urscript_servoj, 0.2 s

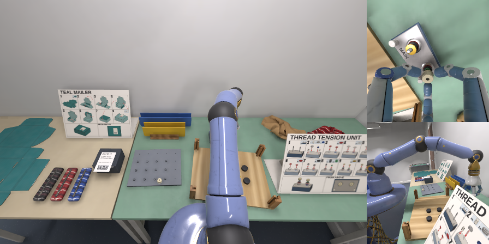R joints 19 65 -30 56 29 66 31, 580 -330 78, -1 0 -100, 23 -97 0, 29, tips 0 -23 133, 20 11 132, -19 11 133. Torso joints 580. Base. Camera 18 125 789, 69 -22 -69, -31 -95 0
servoj([0.3298, 1.1333, -0.5247, 0.9779, 0.5107, 1.1478, 0.5345])
rq_move(203)
set_thumb([0.000, -0.023, 0.133])
set_index([0.020, 0.011, 0.132])
set_middle([-0.019, 0.011, 0.133])
set_torso([0.580])
set_base([0.000, 0.000, 0.0000])

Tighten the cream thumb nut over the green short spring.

servoj([0.3726, 1.1207, -0.4314, 0.9630, 0.4184, 1.1450, 0.1057])
set_index([0.019, 0.011, 0.132])
